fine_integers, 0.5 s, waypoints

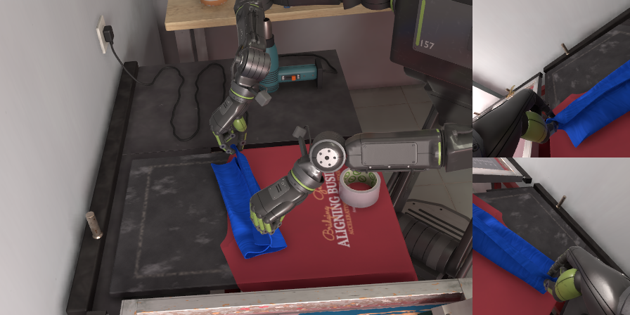R 477 -324 70, -12 13 -98, 87 -47 -17, 0, tips 16 38 123, 16 57 124, 7 45 62, -10 43 56, -22 42 51. L 632 -84 86, 9 -4 -100, -84 53 -9, 0, tips 15 -40 123, 16 -57 124, 7 -45 63, -10 -43 56, -22 -42 51. Camera 1164 428 946, -50 -55 -66, -68 72 -8
47667,-32406,6973,-25523,-15075,527,0,1593,3834,12297,1609,5680,12425,671,4485,6247,-972,4288,5604,-2198,4165,5103,63185,-8384,8612,-14887,26972,-1143,0,1531,-3985,12291,1624,-5652,12441,691,-4454,6274,-1024,-4299,5606,-2192,-4172,5115

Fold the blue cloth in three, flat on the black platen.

44290,-30297,7399,-26197,-15504,-156,0,1688,4906,11903,1756,4586,12026,666,4495,6252,-989,4246,5665,-2171,4165,5096,58670,-5733,9503,-14642,27411,-770,0,1690,-4997,11905,1814,-4655,12076,686,-4462,6321,-1063,-4244,5584,-2132,-4110,5183
